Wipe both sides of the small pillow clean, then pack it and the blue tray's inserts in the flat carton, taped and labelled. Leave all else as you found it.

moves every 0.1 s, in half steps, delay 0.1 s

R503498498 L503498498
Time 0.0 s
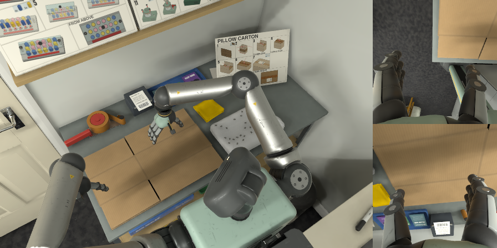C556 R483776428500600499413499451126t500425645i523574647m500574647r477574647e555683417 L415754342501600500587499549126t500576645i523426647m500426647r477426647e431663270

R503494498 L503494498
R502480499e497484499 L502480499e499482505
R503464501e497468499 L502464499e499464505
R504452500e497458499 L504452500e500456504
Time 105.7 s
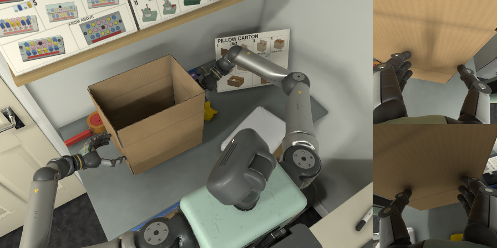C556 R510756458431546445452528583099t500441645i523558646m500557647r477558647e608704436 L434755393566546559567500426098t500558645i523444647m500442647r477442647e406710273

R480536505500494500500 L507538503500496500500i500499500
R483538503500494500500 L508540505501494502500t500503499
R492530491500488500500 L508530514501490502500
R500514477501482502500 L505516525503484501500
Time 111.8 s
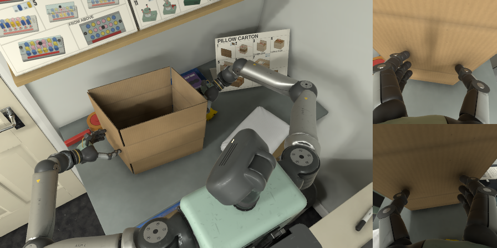C556 R511766455425545452446500584104t500436645i523557647m500558647r477558647e618712433 L426766405565546560568500427094t500553646i523442647m500442647r477442647e405718286

R505496520500514500500t500506500 L500498477500512500500t500508499
R516498516 L488496479t500506499
R523498514t500501500 L483498480t500502500
R518498510t500499500 L486498485t500499500
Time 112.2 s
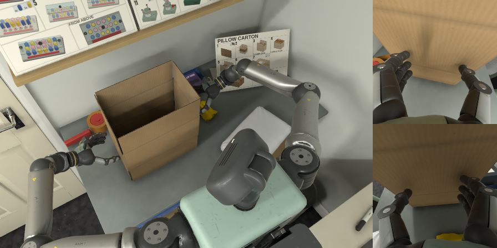C556 R513766460421545459454500589098t500442645i523558647m500558647r477558647e621713432 L425766400570546555562500422102t500561645i523442647m500442647r477442647e404716287

R513500506 L489498490e499494503
R507500503 L494498494e499494505
Le499496505
hold
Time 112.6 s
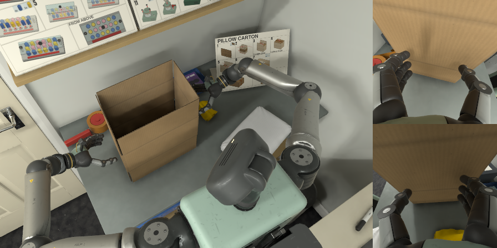C556 R515766462421545459454500589099t500441645i523558647m500558647r477558647e622713431 L422766398570546555562500422101t500560645i523442647m500442647r477442647e404715286

hold
hold
hold
R503482498499500503500t500504500i500496500m500497500r500498500 L502484499502500499500t500496500i500503500m500503500r500503500
R506462499i500495500m500496500r500496500 L502464499503500498500t500495500i500505500m500504500r500505500
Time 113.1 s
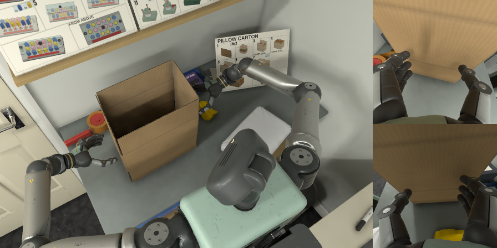C556 R515765461421545459454500589099t500441645i523558647m500558647r477558647e622713431 L423765398570546555562500422100t500560645i523442647m500442647r477442647e404714286

R507434500499500505500t500504500 L500432500504502495500t500495500m500504500
R510410501497500507500t500501501i500499501m500499500r500500499 L498410501505502492500t500494500
R511394503495500508500t500508501i500496500m500497500r500497500 L498394504505502492500t500501500i500501500m500501500r500501500
R506394499496500509500t500501500i500499500m500498500r500499500 L501396502506502494500t500499500m500501500
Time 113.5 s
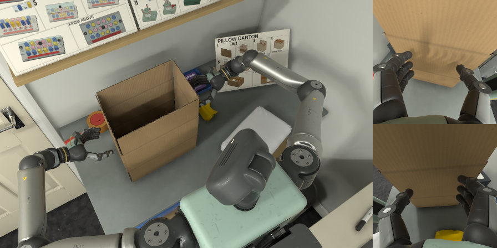C556 R516749462419541458454500589093t500444645i523554647m500555647r477555647e625710431 L422750399572541556562500421091t500555645i523447647m500446647r477447647e404712285

R497400495t500503500i500498500r500497500e503466501 L509400507t500495501i500504500m500504500r500504500
R486410488t500508500i500495500m500494500r500494500 L519410512502502499500t500499500i500501500m500501500r500500499
R468438477502496496500t500498500i500501500m500500499r500499500 L536438521498504504500r500499500
R454466469507494489500m500501500r500501500 L549466531494506510500i500498500r500498500
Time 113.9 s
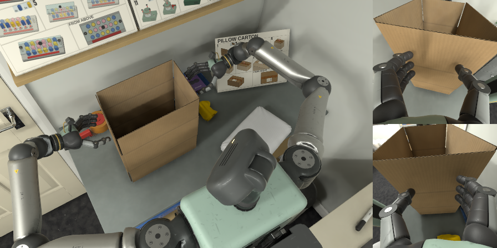C556 R514729461418538458454500589083t500450645i523550647m500551647r477550647e626703430 L424729401573539556561501420088t500553645i523448647m500448647r477449646e403707287

R442486465511494484500r500503500 L558486538491508517500i500499500e501476556
R439498460514494480500i500502500 L563498539487506522500
R437502454519494477500 L568500541485502525500
R437504454521498473500 L570504540485500530500
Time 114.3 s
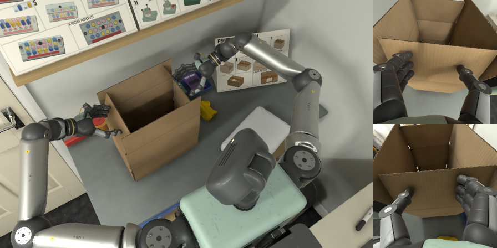C556 R502727454426552458450498586090t500445645i523553647m500553647r477553647e617697433 L436727409570553549556502417091t500556645i523447647m500448647r477447646e403702297

R441516456523502472500 L565516535486498532500
R446530460526502473500e439466506 L559530532487498533500t500498500
R458548469528502476500t500501500e445472502 L549546527489498537500
R467558476529500478500 L537558520491498536500
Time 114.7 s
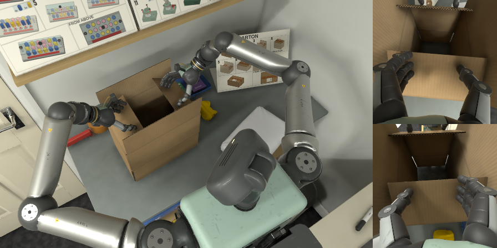C556 R490731445439572469448493585091t500444645i523553647m500553647r477553647e604689435 L448732416555572542555506417090t500555645i523447647m500447647r477447646e405697311

R479558485524498481500 L526558512494500529500
R489548490518498487500 L516548507497502523500
R497530495512500493500 L508530502498502513500
R501510497t500502500 L504510500500500504500
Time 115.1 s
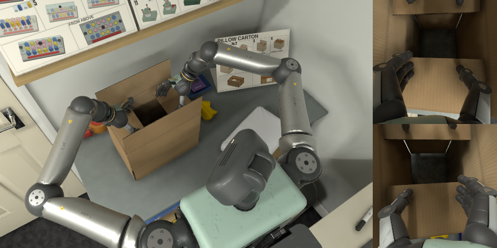C556 R486743443449584480446487583091t500444645i523553647m500553647r477553647e594686435 L453743419540584537552513415089t500554645i523447647m500447647r477447646e408695320

hold
hold
R511488507496500505500t500502500i500499500m500499500r500499500 L491488493504498495500e496496486
R524472516491500512500t500504500i500498500r500498500 L477470486507498489500i500501500m500501500r500501500
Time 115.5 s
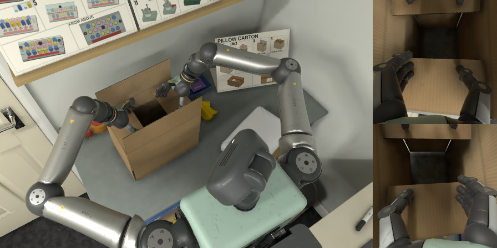C556 R486743443449584480446487583090t500445645i523553647m500553647r477553647e594686435 L453743419540584538552513415089t500554645i523447647m500447647r477447646e408695320

R545450529486498520500t500507500i500497500m500497500r500496500 L459448473511500479500
R559436537482496525500t500508500i500496500m500496500r500496500 L446434465518504475500t500499501
R558442542490488529500t500498500i500499500m500499500r500501500 L446440460531516486500
R549458543500480531500i500501500m500501500r500502500 L452454459542530500500
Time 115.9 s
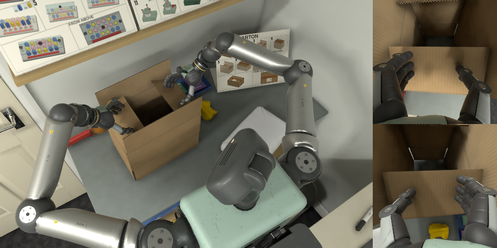C556 R497731451436570469445485582081t500451645i523550647m500550647r477550647e609689434 L442730412553570547550519415088t500554645i523448647m500448647r477447646e404696304

R539472542509476530500 L459470459548542511500
R534480541513472530500 L464482459555550518500
R534484541515472529500t500499500 L468486458557552522500t500500499
R532484539516472530500e496484498 L468484458558550523500
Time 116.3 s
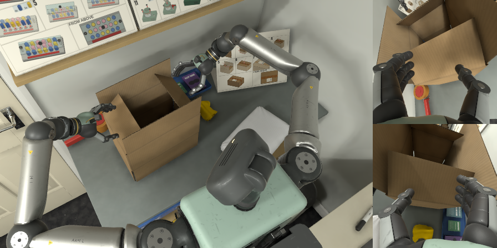C556 R505726460428558461435466568087t500447645i523552647m500552647r477552647e613689434 L434725404563558552515556419087t500553645i523448647m500448647r477447646e403698291

R532484539515472529500e482480501 L471484459558550523500
R529486536513476525500e467484503 L478486459557550524500t500501500
R515492537507482519500e455484506 L486492462559546528500
R505498536502488515500e448490506 L496498463561542531500e501492471
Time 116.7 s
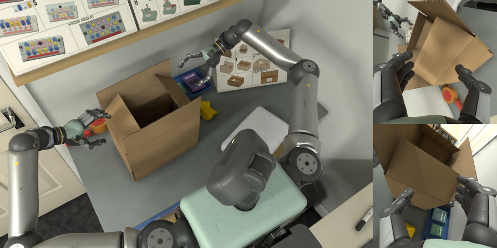C556 R510723469426548453433447552087t500446645i523552647m500552647r477552647e608685434 L428722395572548550477585453088t500554645i523448647m500448647r477447646e404698284

R493502532495496508500 L508502463562538533500
R486506532490502503500 L517504462563536535500
R482508529487506501500 L522510463563534535500
R481510530486506499500 L523510465564534534500
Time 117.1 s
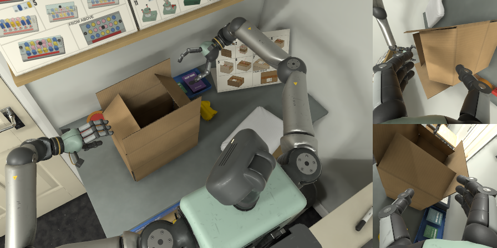C556 R508724476425542450434447554087t500446645i523552647m500552647r477552647e599685435 L430723388574543551450587499088t500554645i523448647m500448647r477447646e405699277

R479510531486506499500 L523510465564534534500
R478510529487506501500 L524508467563532535500
R471510517488506500500 L533508478555528530500
R459512501490504499500 L548510495545524524500
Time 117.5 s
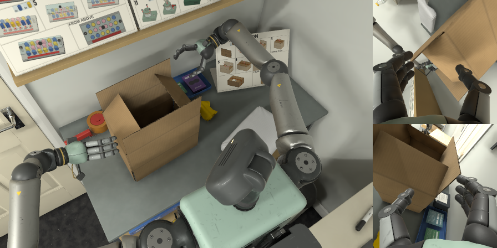C556 R502726483423537449436454562088t500446645i523552647m500552647r477552647e585689436 L436725381577538552437560549088t500554645i523448647m500448647r477447646e407701267

R439512476 L566512521528516516500
R428512457498502501500 L577512540514506508500
R440508459 L566508537
R461506470 L548504525
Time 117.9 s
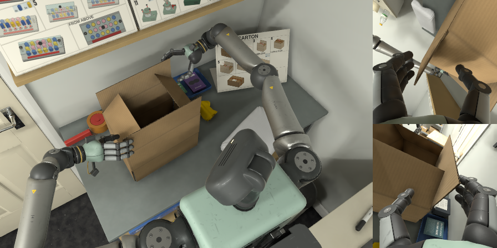C556 R488729477422536448437457565088t500446645i523552647m500552647r477552647e577693435 L450728387578536551438543566088t500554645i523448647m500448647r477447646e407702268

R483500482 L526500512
L508498502
hold
hold
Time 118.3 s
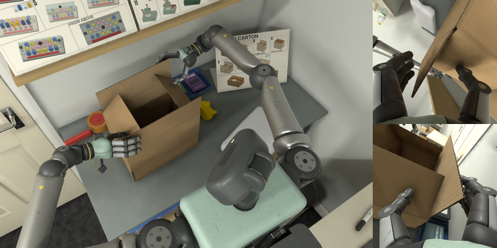C556 R484729475422536449437456565087t500446645i523552647m500552647r477552647e576694435 L454729389578536551437543565088t500554645i523448647m500448647r477447646e406703271

hold
hold
R505500497
hold
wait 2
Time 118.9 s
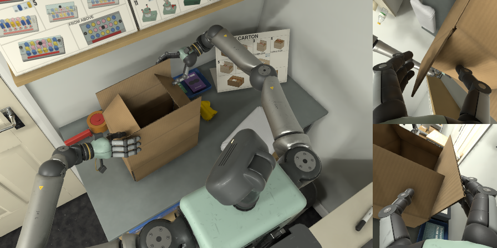C556 R485730475422536449437456565087t500446645i523552647m500552647r477552647e576694435 L454729389578536551437543565088t500554645i523448647m500448647r477447646e406703271

R501510495502498503500 L505510501496498498500
R499522491506496506500 L507524503492496495500
R502532492509496504500 L505534504489496493500
R503536493512496504500 L502538503487496494500
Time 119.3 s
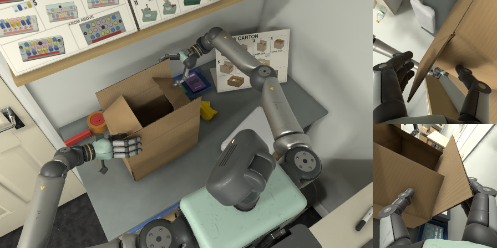C556 R485732474422535448437453562086t500447645i523552647m500552647r477552647e576695435 L454732390578536552437546562088t500553645i523448647m500448647r477447646e406703271

R504536495516494507500i500499500 L501536502484494493500e497498511
R504528495519494508500 L498524504480492491500e496498512
R508516493523492512500 L496512505474490488500t500504500r500501500
R507512491530488515500t500494500 L498506508470488485500
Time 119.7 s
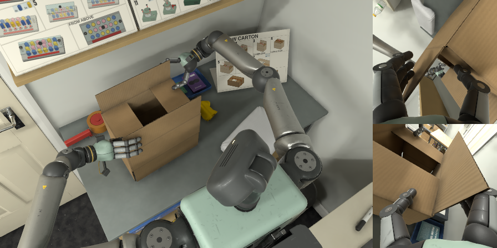C556 R486736472423537448437442552081t500453645i523554646m500552647r477552647e580697436 L453737391577537551438558552084t500550645i523448647m500448647r477447646e405703273

R504508491534486517500t500491500i500497501 L497500514467486484500t500506499
R504506491534486517500t500488500i500495501 L497498514465484481500t500507499
R503506489535484519500t500486500i500493501 L497496514465484481500t500508499
R503500486535484519500t500485499i500492501 L498496513464484482500t500509499r500503501
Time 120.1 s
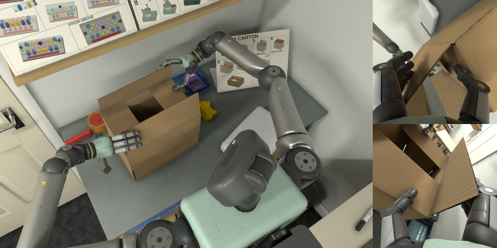C556 R486735470423538448440428536081t500453645i523556646m500552647r477552647e584696436 L453735393577538551441572535084t500550645i523448647m500448647r477446646e405703275

R506498483536484518500t500486499i500491501 L498496513464484482500t500510499
R506500483536484518500t500486498i500491500 L498498515465484484500t500510499r500505501
R506502483535482516500i500491500 L496498516463482485500t500511499r500507501
R508504481536482513500t500487498i500491500 L496500516463482485500
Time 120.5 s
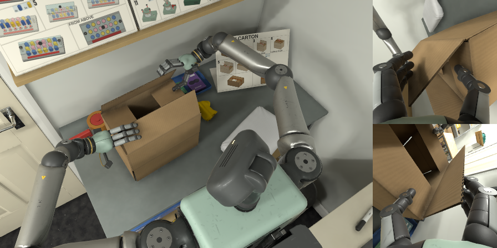C556 R486734467424541450447416511085t500449645i523553646m500552647r477552647e590695437 L452734396576542550447584512085t500551645i523448647m500448647r477444646e404703279

R509506483535482512500t500487498 L497502518464482487500t500511499r500508501
R507508484534482510500 L497504518463480489500
R507508484535482507500t500486498i500495501 L497506518464480491500t500511498e500486531
R507508484532484507500i500497501 L498506515467482492500t500511498r500505500
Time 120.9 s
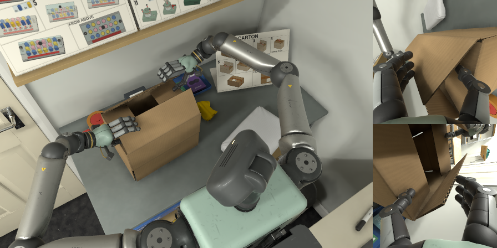C556 R487733463427547451454413485086t500448645i523549646m500552647r477552647e594691436 L451733400573547549454587485086t500552645i523448647m500448647r477449647e403702284

R507510489524488505500t500486498i500497501 L499508510474488495500
R506510494514492501500t500486497i500503500 L500510507482492497500t500511498
R503510498509496499500t500485497i500505500 Lr500499500
R503510498 Lt500512498r500496500
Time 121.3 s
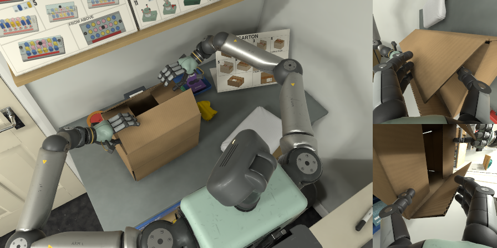C556 R488733462429552453458415469087t500448645i523549647m500552647r477552647e596687436 L451733402571552547458585469087t500552645i523448647m500448647r477452647e403700289

hold
Rt500485497m500499500 Lt500513499
R504510500502498499500 L500508500496498500500
R506508499504498495500t500484497 L499506498493498504500
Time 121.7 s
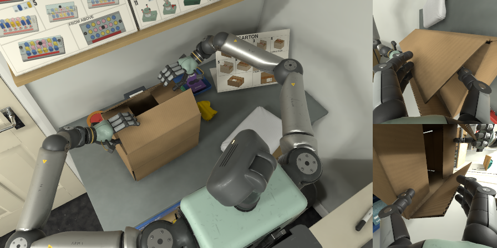C556 R488733461429552453458415469087t500447645i523551647m500552646r477552647e596687436 L451733402571552547458585469087t500553645i523448647m500448647r477449647e403700289

R507504500507500489500 L497502499490498511500t500513498
R510500501509502480500 L495498499489500516500
R513498499512502477500t500483497i500503499m500501500r500502500 L492494498487502522500t500514497i500498500m500498500r500498500
R514498501513502476500t500484498 L492494498487502524500t500514497
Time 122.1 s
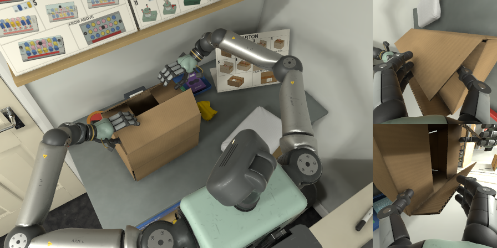C556 R489732462434561456450421465090t500445644i523551647m500553646r477552647e594682435 L450732401567560543450580465090t500555645i523448647m500448646r477448647e403697291

R514498501512502477500m500501501r500502500 L492496498487500524500m500498500r500497500
R513500499509500480500t500487498i500503500m500502501r500503500 L492498498488500519500t500513498i500497500m500497501r500496500
R512500500510500485500t500501500i500502500m500499501r500502500 L493498500489500516500t500508499i500498500m500499501r500498500
R511502498511500487500t500506502i500505500m500501501r500505500 L495500499489500513500t500499501i500495500m500498501r500496500
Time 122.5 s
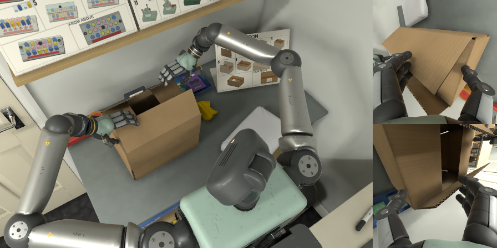C556 R491732463444574463438433460112t500430643i523555646m500560646r477555647e589672432 L447731401556574536438567459110t500568643i523445647m500441646r477445647e404690299

R511502496509498488500t500510502i500503500m500498501r500503500 L495500499491498512500t500492502i500497500m500501501r500498500
R511504496507498489500t500504502i500505500m500500501r500506500 L495502499493498511500t500495502i500494500m500498501r500495500
R511504496507498491500t500502501i500502500m500497501r500503500 L493504500493500509500t500496502i500497500m500501501r500497500
R512506497507498491500t500497501i500505500m500500501r500505500 L494506501493500509500t500502501i500495500m500499501r500494500
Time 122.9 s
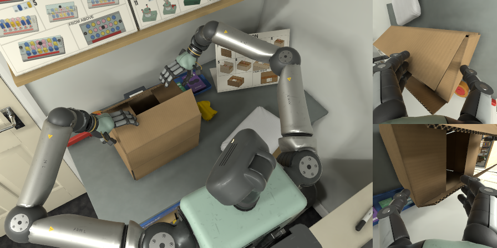C556 R493732463449579466434439457108t500438645i523559646m500564646r477559647e588669430 L445731400551579533434561457110t500563644i523441647m500436646r477441647e405687301

R512506497505500492500t500499500i500502500m500497501r500502500 L495506503495498508500t500501500i500498499m500502500r500497499
R510506497503500493500t500497500i500504500m500497502r500504500 L496504500497498507500t500503500i500496500m500501501r500496500e504488511
R507506496502498496500i500503500 L497504499496498505500m500502501
Rm500494502 L500502500m500504502r500498500
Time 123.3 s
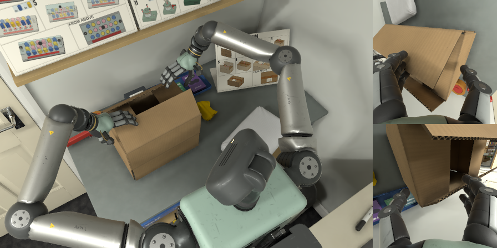C556 R494733463452582468431443456115t500436645i523563647m500568646r477563647e587667429 L444732401548582531431557455115t500565645i523437647m500432646r477437647e406685303

Rm500493502 Lm500506502
Rm500492502 Lm500507502
Rm500491502 Lm500507502
R504504495m500490502 Lm500508502r500499500
R506506494501498497500 L499504505502498508500m500508502
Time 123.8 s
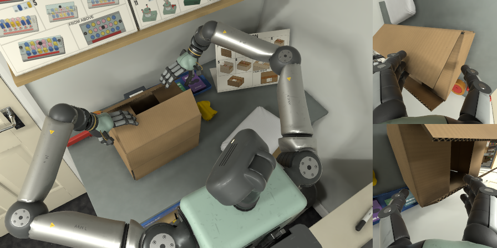C556 R495733463452582468431443455116t500434645i523564647m500568646r477564647e587667429 L444732401548582531431557455117t500566645i523435647m500432646r477436647e406685304

R508510490500498496500m500490502 L496508509508498514500m500509502e501494497
R511514487498500492500m500490502 L493512511514498520500m500509502
R512518486495500491500m500489503 L489514513518498526500m500509502
R512522486496498493500 L488518514521498527500m500510502
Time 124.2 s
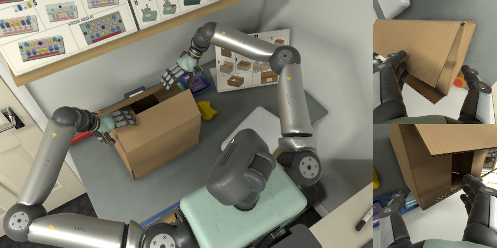C556 R496734461455583467429444457115t500434645i523564647m500567646r477564647e587667429 L442734403539584538425553459116t500566645i523435647m500433646r477435647e406684302

R512524488494498494500m500489503 L489520513522496524500
R510524489494500494500m500488503 L493520511521496523500
R509524488497500495500 L493520511518498519500m500511503
R510528489498498497500m500487502 L493524509510498513500m500511503
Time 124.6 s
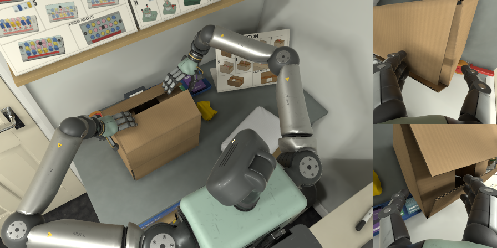C556 R497738459458583463428445459115t500434645i523564647m500567646r477564647e586668430 L440737406524582553418546466116t500566645i523435647m500433646r477435647e405687297

R510532489m500487502 L494528506m500511503
R509534492m500487502 L496530505496498500500i500501500m500511502
R509534495503500498500m500487502e509510504 L499530503491500496500m500510502
R508534493505500501500e514510503 L501528502483500491500
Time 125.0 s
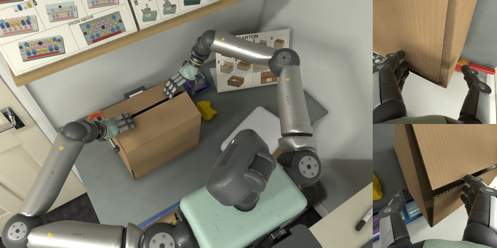C556 R499744457458583462428445459113t500434645i523565646m500565646r477564647e588671431 L438742408522581554417545466112t500566645i523433646m500437647r477435647e404689296

R507530496505502501500 L503528501478500490500i500503501
R506524499507502503500 L502526499474500488500m500505501e507488547
R504518500508500502500 L503522498475500485500
R504516500508500502500 L504520495476500487500i500503501m500503501
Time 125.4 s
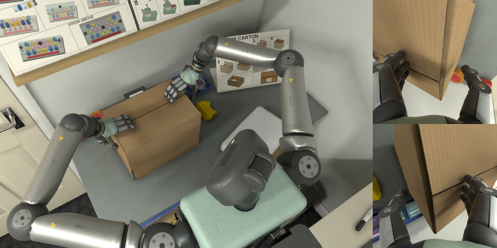C556 R499749456456583466429445456111t500434645i523565646m500563646r477565647e592673432 L438747408531586541422547459110t500566645i523434646m500439647r477435647e405689303

R503514498507500503500m500490502 L504520495477500488500i500504501r500501500
R504510500m500491502 L504516495480502491500
R504508500503502501500 L505512497485502495500m500503501
R504506500m500492502r500499500
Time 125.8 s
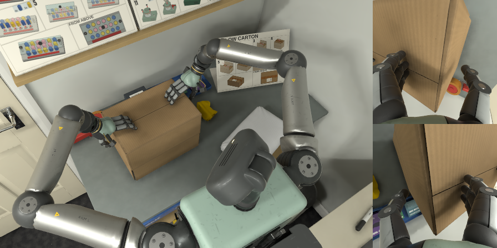C556 R499751456454583468431444454111t500434645i523565646m500563647r477565647e595674432 L439750407540587529427549453112t500566645i523434646m500437647r477435647e406688311

Rm500492502 L503510498i500505501m500504501
R503504501501500497500m500492502 L503510498497500502500m500503501
R503504501m500492502
Ri500499500
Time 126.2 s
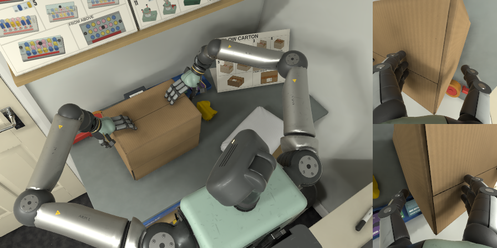C556 R499751456454583469431444454111t500434645i523565646m500563647r477565646e596675432 L439750407541587527428549452113t500566645i523435646m500436647r477435646e407688312

R504510500m500493502r500498500 L504510500m500503501
R504514500 L503514501i500505501r500502500
R505516497501504497500i500498501 L500514504496504505500
R504518495501508497500i500497501 L496514509496508505500i500506501
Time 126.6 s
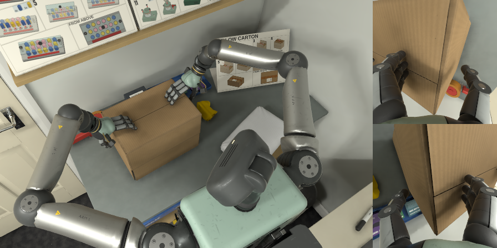C556 R499752456453583469431444454113t500434645i523566646m500565647r477566646e596675433 L439750407541587527427550452113t500566645i523434646m500435646r477434646e407688312

R506516494501510497500r500496501 L493514516496510505500m500504501r500503501
R508516493501510495500i500496501 L489514521496510505500i500507501
R507514491501508495500r500495501 L490512518496508505500r500503501
R507514491501504495500i500495501m500489502 L491512512i500508502
